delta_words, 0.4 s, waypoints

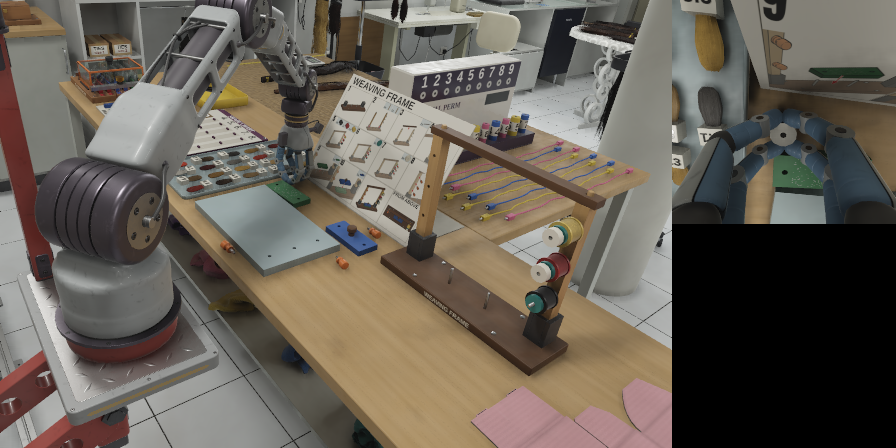R -60 631 1295, 0 100 0, 72 0 -69, 0, tips 19 -8 145, 18 6 145, -18 7 144, -18 -8 145. Base. Camera 648, 4 51 86, 100 -8 0

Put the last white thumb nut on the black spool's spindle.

R up 5t500503499i500494498m500495498r500505498 B500500500
